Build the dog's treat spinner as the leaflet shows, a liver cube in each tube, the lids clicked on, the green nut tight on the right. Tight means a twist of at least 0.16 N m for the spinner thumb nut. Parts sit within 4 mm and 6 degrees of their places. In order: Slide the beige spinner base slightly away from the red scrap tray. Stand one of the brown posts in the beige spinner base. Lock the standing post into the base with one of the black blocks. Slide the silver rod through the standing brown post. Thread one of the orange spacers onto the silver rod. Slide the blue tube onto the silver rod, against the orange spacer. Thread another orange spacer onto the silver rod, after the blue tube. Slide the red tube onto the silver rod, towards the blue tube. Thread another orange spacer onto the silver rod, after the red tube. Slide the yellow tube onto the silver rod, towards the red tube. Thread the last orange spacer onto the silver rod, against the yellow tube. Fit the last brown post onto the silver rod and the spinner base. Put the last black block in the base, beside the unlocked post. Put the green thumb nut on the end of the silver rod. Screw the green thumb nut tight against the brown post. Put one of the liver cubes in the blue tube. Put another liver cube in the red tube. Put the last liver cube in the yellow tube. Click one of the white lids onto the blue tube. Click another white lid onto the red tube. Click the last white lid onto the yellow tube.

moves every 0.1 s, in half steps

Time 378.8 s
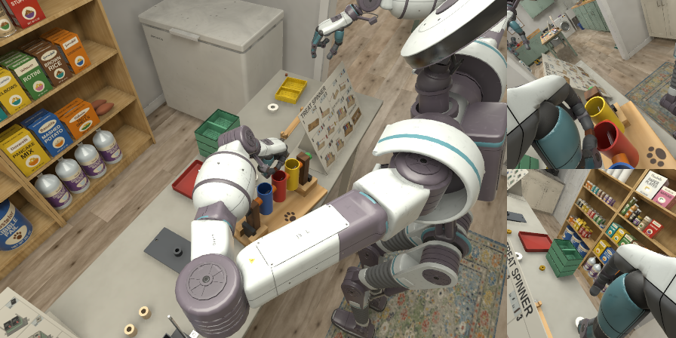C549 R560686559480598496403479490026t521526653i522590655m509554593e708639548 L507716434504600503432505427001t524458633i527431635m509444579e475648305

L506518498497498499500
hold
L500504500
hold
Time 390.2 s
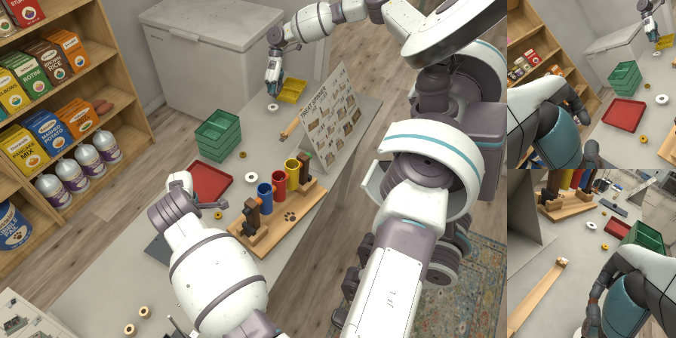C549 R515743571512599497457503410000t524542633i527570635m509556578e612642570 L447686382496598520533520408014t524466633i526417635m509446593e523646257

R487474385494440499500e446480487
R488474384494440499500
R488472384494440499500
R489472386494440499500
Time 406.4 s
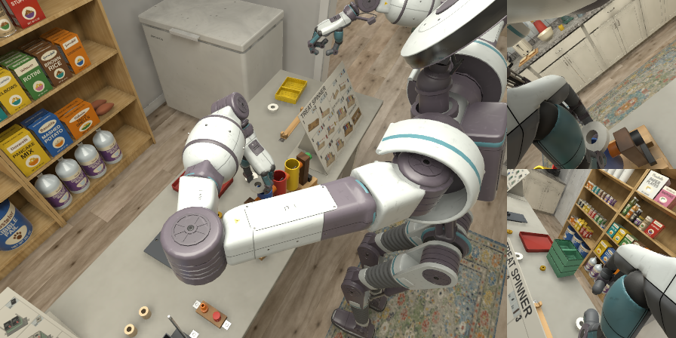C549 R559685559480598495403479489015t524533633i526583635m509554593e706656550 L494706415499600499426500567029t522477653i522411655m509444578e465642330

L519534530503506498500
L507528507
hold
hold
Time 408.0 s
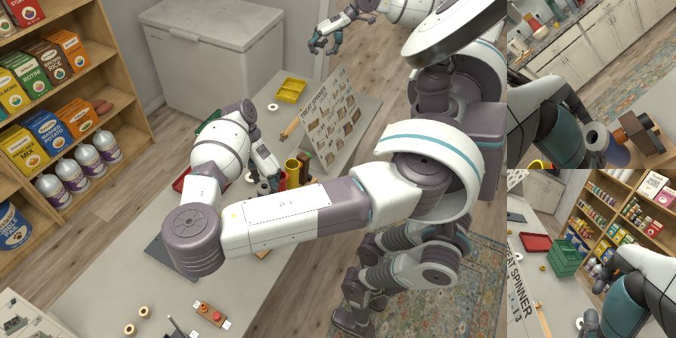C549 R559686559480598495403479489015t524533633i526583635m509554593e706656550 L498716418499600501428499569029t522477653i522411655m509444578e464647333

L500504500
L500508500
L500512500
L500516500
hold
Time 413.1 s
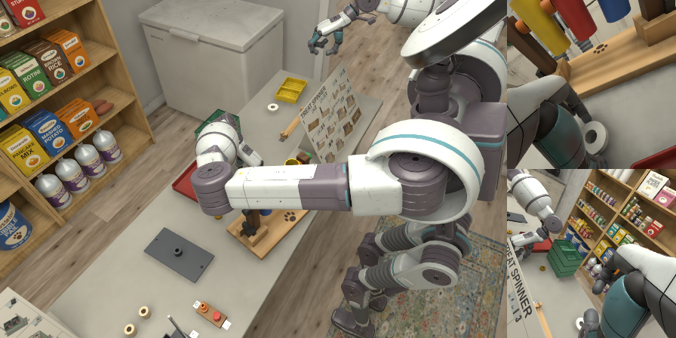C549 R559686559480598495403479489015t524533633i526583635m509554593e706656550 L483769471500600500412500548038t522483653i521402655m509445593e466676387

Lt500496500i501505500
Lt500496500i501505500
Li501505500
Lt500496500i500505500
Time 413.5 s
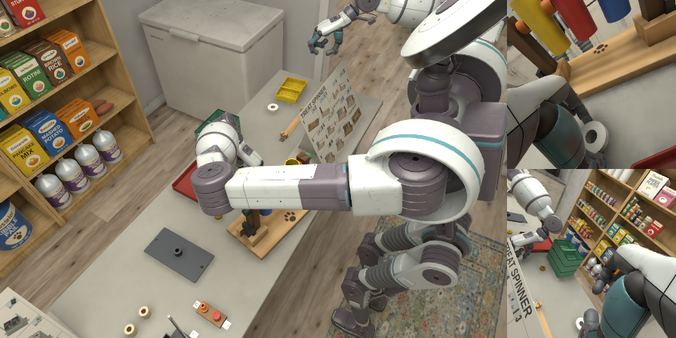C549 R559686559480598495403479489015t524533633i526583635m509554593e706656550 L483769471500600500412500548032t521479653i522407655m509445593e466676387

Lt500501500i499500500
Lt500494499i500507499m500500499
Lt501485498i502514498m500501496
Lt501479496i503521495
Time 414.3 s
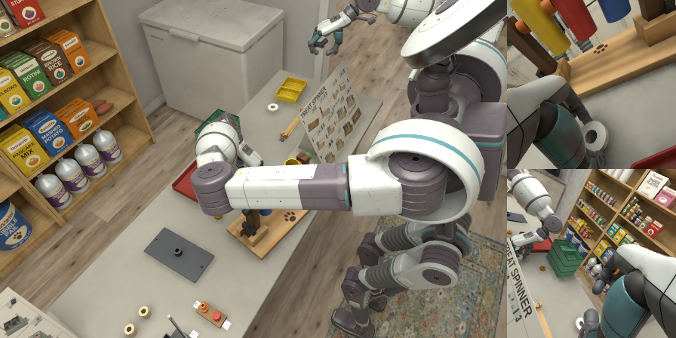C549 R559686559480598495403479489015t524533633i526583635m509554593e706656550 L483769471500600500412500548027t522476653i522410654m509446587e466676387

L502440499m500500496
L507414493500502500500e485454481
L515404483501504497500m500500496e484446475
L522400474501506497500e485446469
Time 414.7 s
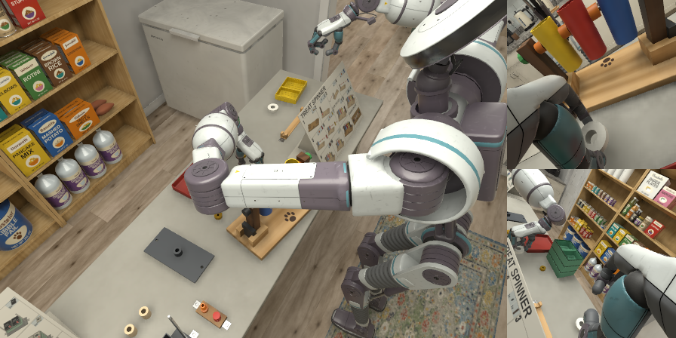C549 R559686559480598495403479489015t524533633i526583635m509554593e706656550 L484754470500600500413500549028t522476653i522410654m509446582e463668383

L526400470500508496500e486452464
L530404465500508496500m500498498e488456463
L531406459498508497500e490456461
L533408455499510498500e493454459
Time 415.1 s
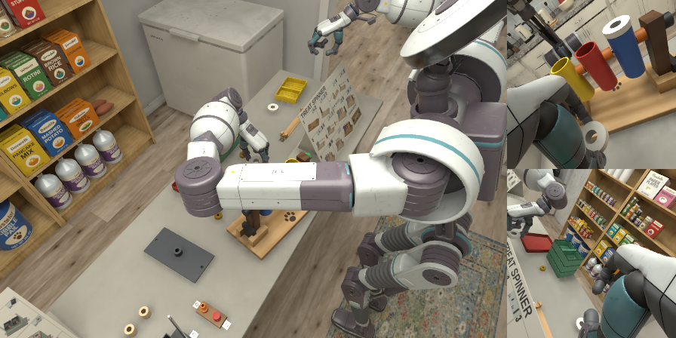C549 R559686559480598495403479489015t524533633i526583635m509554593e706656550 L490734463501600501416501554028t522476653i522410654m509444578e461658375

L536410451499510498500e495456458
L537414446499510498500e495458456
L538420440499512498500e496460453
L541428434500512500500e498464449
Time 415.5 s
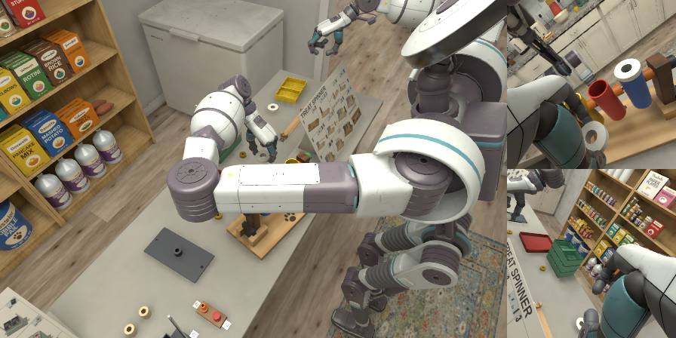C549 R559686559480598495403479489015t524533633i526583635m509554593e706656550 L497718454501600501420500559029t522476653i522410654m509444578e460649365

L543440426498514501500e500468443
L546460416496514500500e501478442
L545480415496514500500e502488444
L533510436e503504460
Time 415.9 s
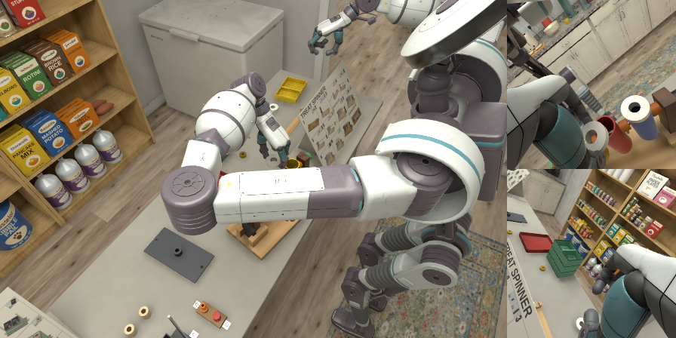C549 R559686559480598495403479489015t524533633i526583635m509554593e706656550 L507707436499600501426499568029t522476653i522410654m509444578e460643353

L518530465497504499500
L507528489
hold
hold
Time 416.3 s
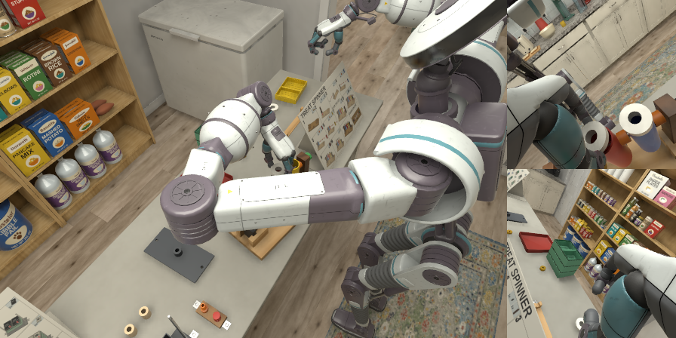C549 R559686559480598495403479489015t524533633i526583635m509554593e706656550 L509711431500600500428500569029t522476653i522410654m509444578e460646350

hold
L501510494
L502522492
L503524493501500497500
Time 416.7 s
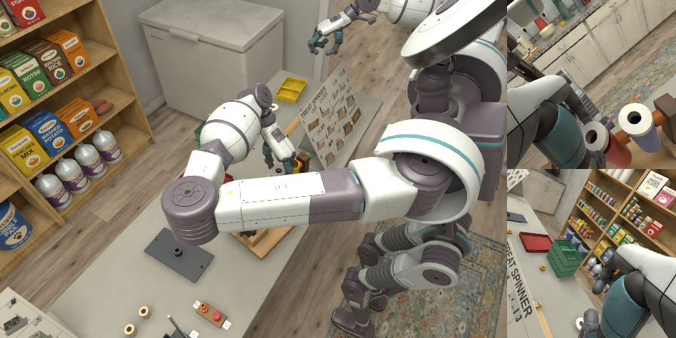C549 R559686559480598495403479489015t524533633i526583635m509554593e706656550 L510713431500600500428500569029t522476653i522410654m509444578e461647350

L502518499
L500510500500500500500
hold
hold
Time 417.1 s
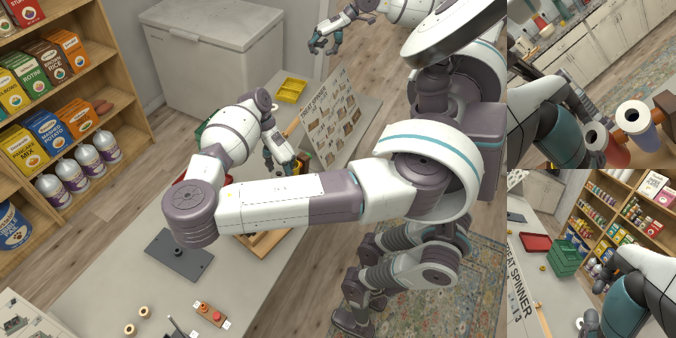C549 R559686559480598495403479489015t524533633i526583635m509554593e706656550 L510716430500600500427500569029t522476653i522410654m509444578e461649349

hold
hold
L500504500
L500510500
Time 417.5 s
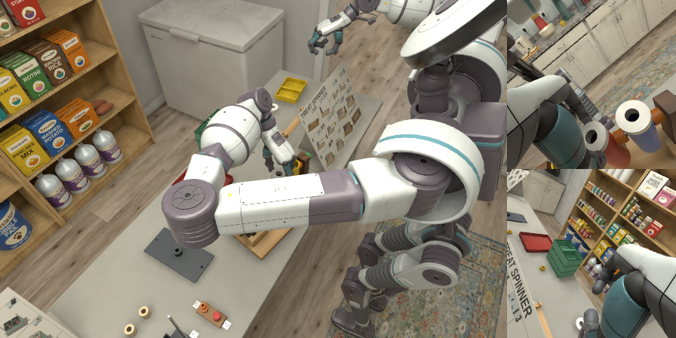C549 R559686559480598495403479489015t524533633i526583635m509554593e706656550 L510716430500600500428500569029t522476653i522410654m509444578e461649349

L500512500
L500514500
L500514500
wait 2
Rt500500502i500501503
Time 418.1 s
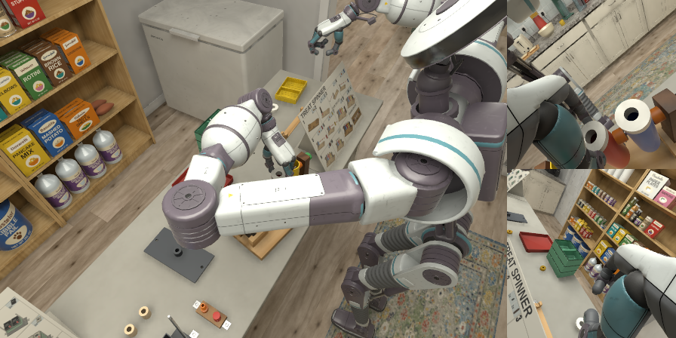C549 R559686559480598495403479489015t524533633i526583635m509554593e706656550 L510716430500600500428500569028t522476653i522411654m509444578e461649349

Rt500493510i498511512
Rt500478519i496528518
Rt499463518i496539514
Rt498464510i498533505
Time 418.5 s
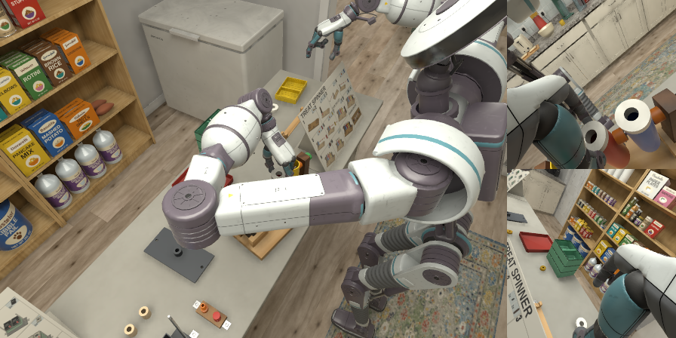C549 R559686559480598495403479489050t524513651i521611654m509554593e706656550 L510716430500600500428500569028t522476653i522411654m509444578e461649349

Rt498475501i500516500
Rt498489498i501506498
Rt499494498
Rt499497499i500502499
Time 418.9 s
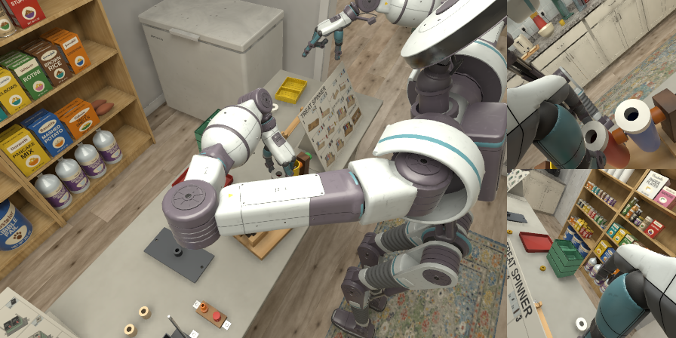C549 R559686559480598495403479489084t522487652i522629653m509554593e706656550 L510716430500600500428500569028t522476653i522411654m509444578e461649349

hold
hold
hold
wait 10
R485520510505486492500t500506501i500491502 L500510500t500484497i502516497
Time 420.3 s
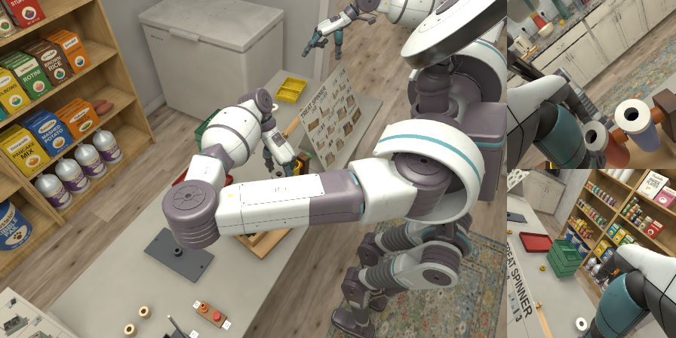C549 R559686559480598495403479489086t521486652i522629652m509554593e706656550 L510716430500600500428500569028t522476653i522411654m509444578e461649349

R469540518510472482500t500510501i500488502 L500508500t500495499i501505499
R453558527513460475500t500512501i500489502 L498506501t500501500i500499500
R445568530514454474500t500507501i500493501 L497504502
R442572532514448474500t500506500i500495500 L498500501i500499500
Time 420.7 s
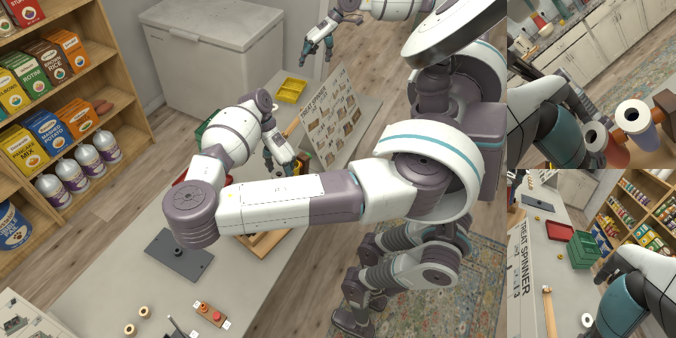C549 R552696564495600500407495464068t522498653i522617655m509554593e690643560 L510717430500600500428500569031t522478653i522409654m509444578e461649350

R444572531513446475500t500503500i500498500 L500496500t500501500
R444574531509446477500t500506501i500496501m500500498 L502494499t500503500i499498500e501490502
R441576530507446481500t500501500i500499500m499500500e356470534 L502490499t500507500i499492500m500501504
R438580532503444486500t500502500i500498500 L500474500t500509500i500488500m500502509
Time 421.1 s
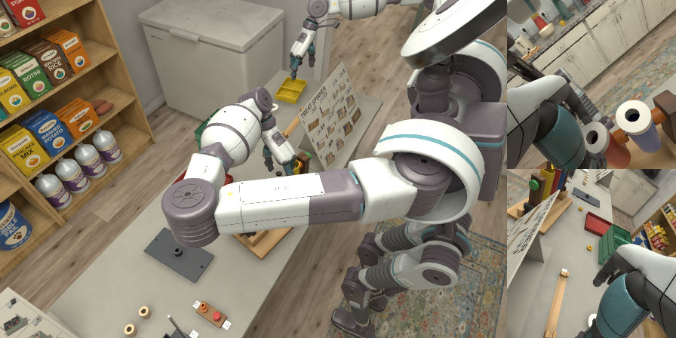C549 R541711571508599508428511431060t522503654i522612655m509555592e660632569 L510715430500600500428500569035t522481653i521406654m509444579e461648350

R437584531500442488500t500505500i500495500m500500498 L499458498500498500500t500507500i500491500m500502509
R434584530497442492500t499500500i500501500m501500500 L491436494502490503500m500501509e503466475
R433586528495444496500 L483428485503478505500t500501500m500500506e508458452
R436590526494448502500m500500502 L473438472505462508500e515464422
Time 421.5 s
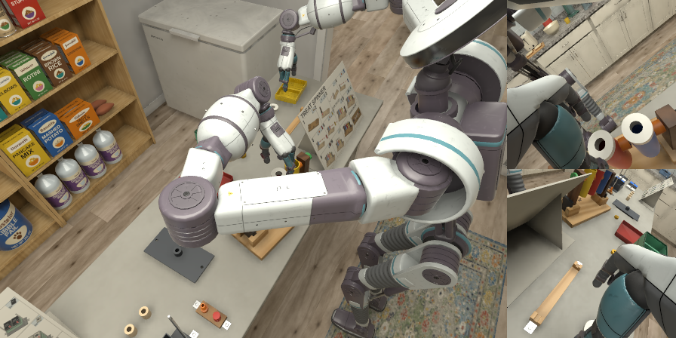C549 R527729577510599509463512408059t521504654i522612655m509554592e630636572 L508703429498600501423497563046t522488653i521397654m509446590e461642345

R437590523492450505500 L465456463506450510500m500499502e522476403
R443594522490456506500 L460474459506444510500e527486393
R446594520489462509500 L458482460508442509500m500500501e533492391
R461582517491472508500 L458488463508442509500
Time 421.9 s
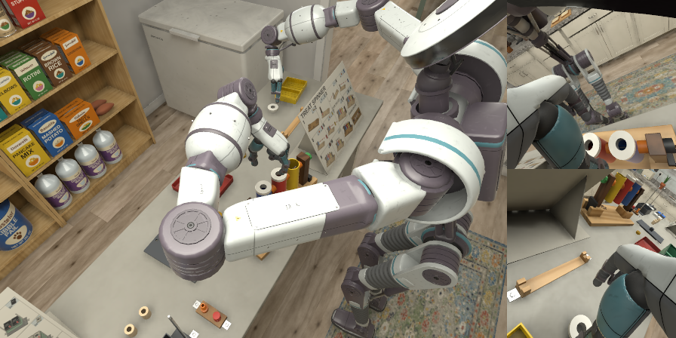C549 R515748581503600502493503400061t521503654i522613655m509555593e604650568 L500696422489599503405488530046t521488653i521397654m509445592e467638324

R474564512494482506500 L460490464507442507500
R488532507500490504500 L461490465506444506500
R497512502 L461492465506444506500
R501498502503500501500 L460494464508442505500e550502414
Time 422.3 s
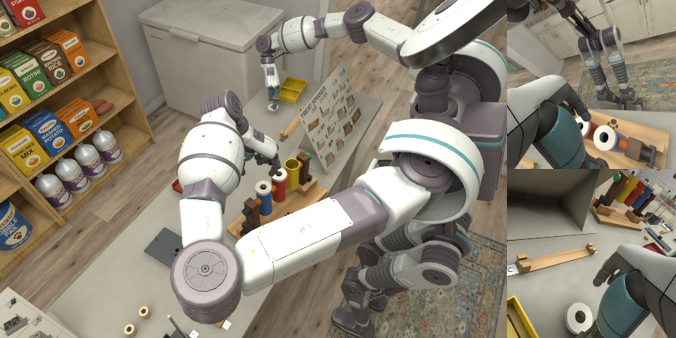C549 R511756583500600499502499400061t521503654i522613655m509555593e596658565 L493695415483599502402484494046t521488653i521397654m509446593e475639306

L459496465508442502500e552502415
L457494466508442502500
L455496467507442500500
L455494467509442499500
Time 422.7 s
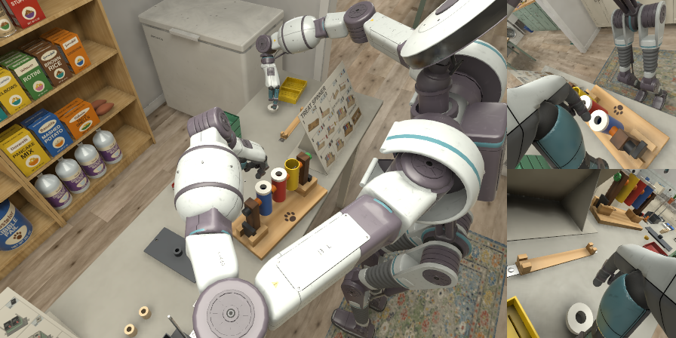C549 R511756583500600500502500400061t521503654i522613655m509555593e596658565 L483693407481598499415483449046t521488653i521397654m509446593e485640289

L453494466511444498500
R502502499 L454494465512444497500
L453492466511444495500
L451492464513444494500
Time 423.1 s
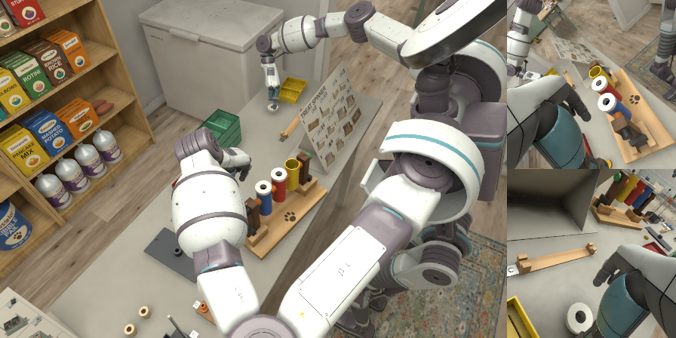C549 R511756583500600500502500400061t521503654i522613655m509555593e596657565 L474692400485599499443490419046t521488653i521397654m509446593e497643277

L450492466515444493500
L447492465515444493500
L446490463515444490500
L445490462517444489500
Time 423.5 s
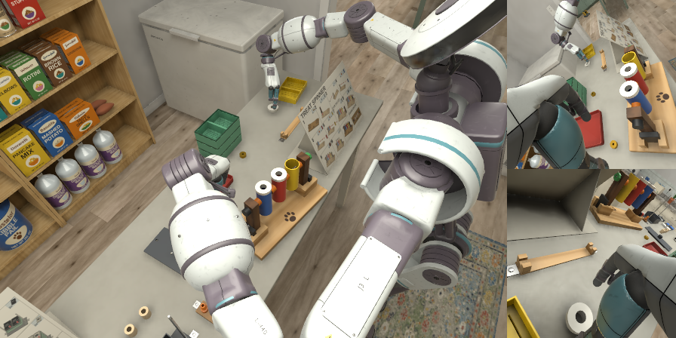C549 R511756583500600500502500400061t521503654i522613655m509555593e596657565 L463690393490599504479501402046t521488653i521397654m509446593e508645267

L444488460520446490500
L443488458520446490500
L445488459520448490500e552510467
L453490466518458491500e542510473
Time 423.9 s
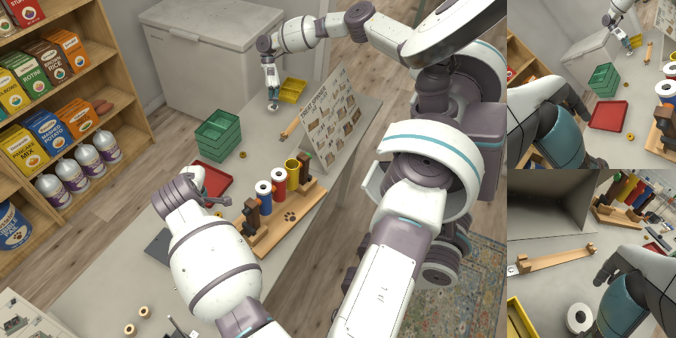C549 R511756583500600500502500400061t521503654i522613655m509555593e596657565 L452688385495599514518515403046t521488653i521397654m509446593e519646260

L465490475516468495500e531510482
L480494487509482499500
hold
hold
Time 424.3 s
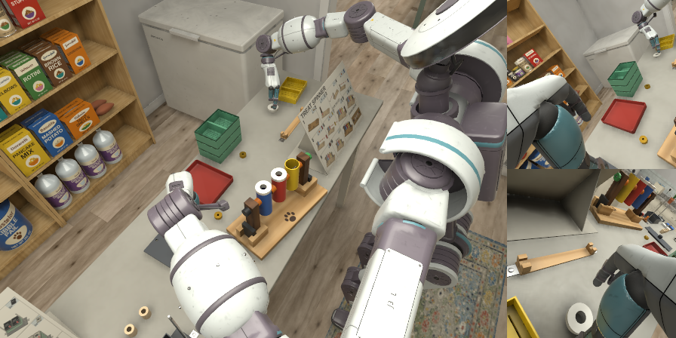C549 R511756582500600500502500400061t521503654i522613655m509555593e596658565 L447687382496598521533521408046t521488653i521397654m509446593e524647257

L498498501
R498502501
R497516502t501503500i500497500 L500500500
R493532504
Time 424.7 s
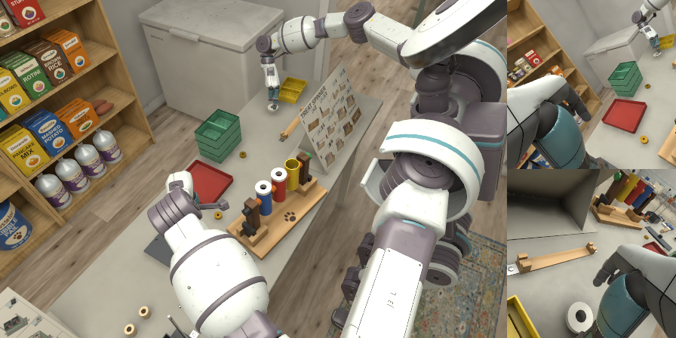C549 R511757583500600500502500400061t521503654i522613655m509555593e596658565 L447686382495598520533521408046t521488653i521397654m509446593e524647257

R493544504
R496546505t500503500i500497500
R498540504t500503500
R500534500t500503500i500497500
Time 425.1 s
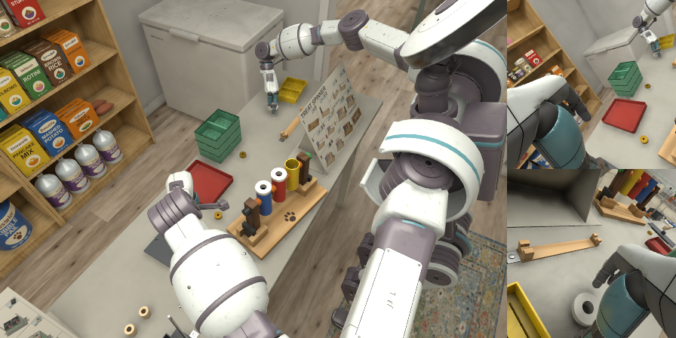C549 R510766584500600500502500400054t522507654i522609655m509555593e591665562 L447687382495598520532521408046t521488653i521397654m509446593e524647257

R500520500t500503500i500497500
Rt500503500i500497500
Rt500503500i500497500
Rt500503500i500497500
Rt500503500i500497500
